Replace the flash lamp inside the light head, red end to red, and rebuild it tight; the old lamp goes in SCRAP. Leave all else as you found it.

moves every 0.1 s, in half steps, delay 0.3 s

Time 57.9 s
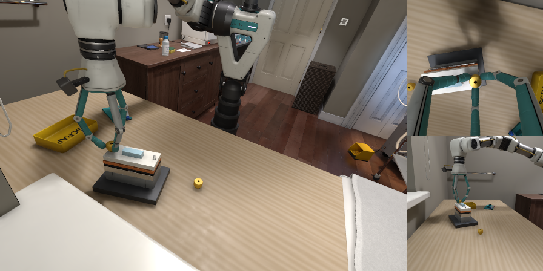C534 R455579350500600500435501576022t500483700i516509700m485509700e447483440

R503496501501446502500m524485489
R503496501500412500500
R503496503500386500500i478486490m525487489e485526500
R503496503500368500500i479485490
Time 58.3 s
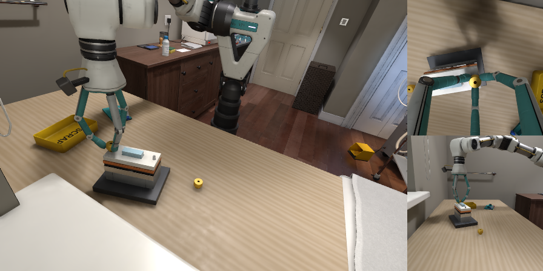C534 R455579350500600500432500573019t500485699i513508699m486508699e447483440

R503496503500360500500e484528503
R501496502500356500500
R503496501500354500500e488530498
R503496501499354503500
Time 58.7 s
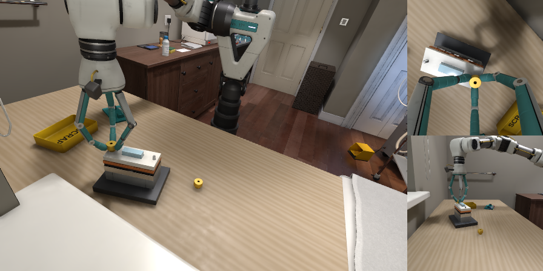C534 R455579350500600500402500520018t500485699i513509699m486507699e445486440

R503496501499354503500m526488489e489524500
R503496501500354500500
R501496502500354500500e493526494
R501496502500354500500
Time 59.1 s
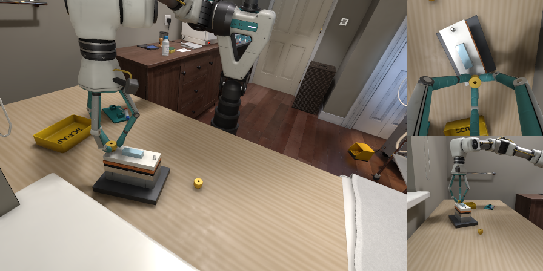C534 R455579350500600500418500443018t500485699i513508699m486507699e442490441

R503496501499354503500
R503496501499354503500e495520498
R503496501501354502500
R503496501501354502500
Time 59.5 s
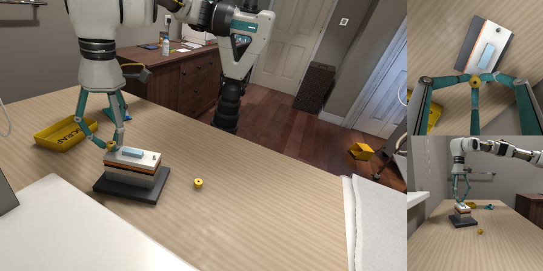C534 R455579350500600499484500401018t500485699i513508699m486508699e440493441

R503496501500356500500e498522494
R503496501500356500500
R503496501500354500500e500516496
R503496501501354502500
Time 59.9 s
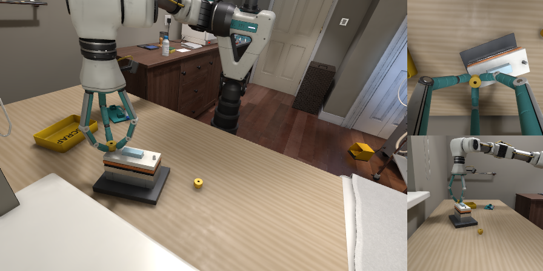C534 R455579350500600499560500420018t500485699i513508699m486508699e439496441

R503496501499354503500
R503496501499354503500e498516496
R503496501500354500500
R503496501500354500500
